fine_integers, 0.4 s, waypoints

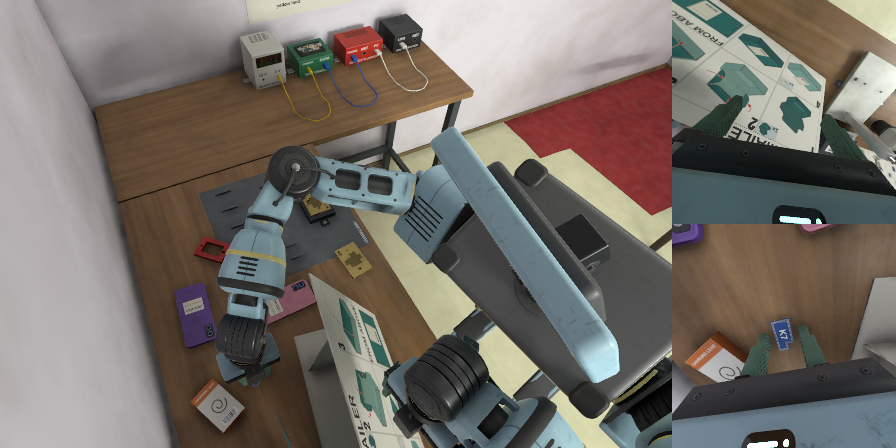R 569 -271 10, 0 -1 -100, -98 18 0, 40. L 431 23 267, 0 0 -100, 0 100 0, 110. Base. Camera 639 82 984, -37 -47 -80, -81 59 2
56923,-27055,1032,20101,-24046,19,3963,43131,2268,26715,7,-31412,27,11000,0,0,0

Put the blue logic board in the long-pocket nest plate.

56936,-27050,1113,20103,-24036,14,1763,43132,2267,26732,8,-31414,29,11000,-25,11,-3
